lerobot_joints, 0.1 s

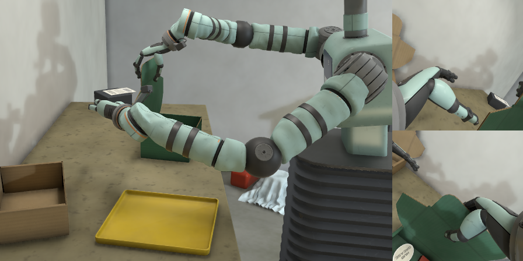R joints 99 25 -63 72 77 -99 97, 643 28 239, 14 -1 -99, 99 -1 14, 36, tips 13 15 105, 18 64 105, 4 64 105. L joints 50 38 -8 66 116 -52 30, 687 212 193, 13 -96 -23, -99 -10 -12, 81, tips 13 11 103, 18 -89 104, 3 -90 105. Torso joints 220. Base. Camera 307 1300 537, 13 -93 -34, -99 -15 4
{"right_j1.pos": 99.1, "right_j2.pos": 25.0, "right_j3.pos": -62.6, "right_j4.pos": 71.8, "right_j5.pos": 77.5, "right_j6.pos": -99.4, "right_j7.pos": 96.8, "right_grip.pos": 45, "right_thumb_x.pos": 13.0, "right_thumb_y.pos": 15.0, "right_thumb_z.pos": 104.7, "right_index_x.pos": 18.2, "right_index_y.pos": 63.7, "right_index_z.pos": 105.3, "right_middle_x.pos": 3.7, "right_middle_y.pos": 63.7, "right_middle_z.pos": 105.0, "left_j1.pos": 49.6, "left_j2.pos": 37.9, "left_j3.pos": -7.8, "left_j4.pos": 66.5, "left_j5.pos": 116.3, "left_j6.pos": -52.3, "left_j7.pos": 30.0, "left_grip.pos": 100, "left_thumb_x.pos": 13.0, "left_thumb_y.pos": 10.5, "left_thumb_z.pos": 103.2, "left_index_x.pos": 17.8, "left_index_y.pos": -88.8, "left_index_z.pos": 104.0, "left_middle_x.pos": 3.4, "left_middle_y.pos": -89.6, "left_middle_z.pos": 105.2, "t1.pos": 220.2, "forward.pos": 0.0, "left.pos": 0.0, "turn_left.pos": 0.0}

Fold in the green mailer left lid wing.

{"right_j1.pos": 99.1, "right_j2.pos": 25.0, "right_j3.pos": -62.6, "right_j4.pos": 71.8, "right_j5.pos": 77.5, "right_j6.pos": -99.4, "right_j7.pos": 96.8, "right_grip.pos": 44, "right_thumb_x.pos": 13.1, "right_thumb_y.pos": 15.0, "right_thumb_z.pos": 104.7, "right_index_x.pos": 18.1, "right_index_y.pos": 63.8, "right_index_z.pos": 105.3, "right_middle_x.pos": 3.4, "right_middle_y.pos": 63.6, "right_middle_z.pos": 105.4, "left_j1.pos": 50.5, "left_j2.pos": 36.0, "left_j3.pos": -10.2, "left_j4.pos": 66.0, "left_j5.pos": 111.0, "left_j6.pos": -44.8, "left_j7.pos": 35.9, "left_grip.pos": 100, "left_thumb_x.pos": 13.2, "left_thumb_y.pos": 10.6, "left_thumb_z.pos": 103.2, "left_index_x.pos": 17.7, "left_index_y.pos": -88.9, "left_index_z.pos": 104.0, "left_middle_x.pos": 3.5, "left_middle_y.pos": -89.7, "left_middle_z.pos": 105.2, "t1.pos": 220.2, "forward.pos": 0.0, "left.pos": -0.1, "turn_left.pos": 0.0}
